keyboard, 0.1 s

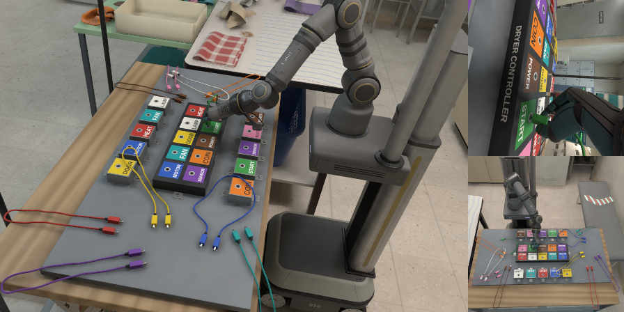R -15 704 1022, -32 74 59, -91 -8 -40, 5, tips 9 28 103, 13 53 105, 6 38 53. Base. Camera 780, 6 63 77, 100 -9 0

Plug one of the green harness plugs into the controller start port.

> a1 r4 i1 l1 z10 thumb 1 -1 1 middle 0 0 -1
